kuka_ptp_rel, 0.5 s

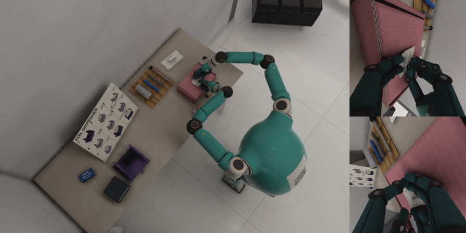R joints 99 66 -54 88 -83 57 -15, 664 -117 96, 36 57 -73, -39 -62 -68, 0, tips 0 -6 145, 12 2 144, -12 2 145. L joints 121 26 -76 96 -142 95 96, 599 -97 110, 81 0 -59, 59 1 81, 16, tips 0 17 146, 12 -16 147, -12 -16 146. Torso joints 341. Base. Camera 128 660 1981, 23 -24 -94, -76 -65 -2

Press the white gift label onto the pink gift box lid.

R: PTP_REL {A1 -0.14, A2 0.38, A3 0.09, A4 0.50, A5 0.04, A6 -0.03, A7 0.16}
L: PTP_REL {A1 -1.92, A2 7.64, A3 0.57, A4 8.98, A5 -0.32, A6 -2.73, A7 -2.20}
L: GRIP(15.9)
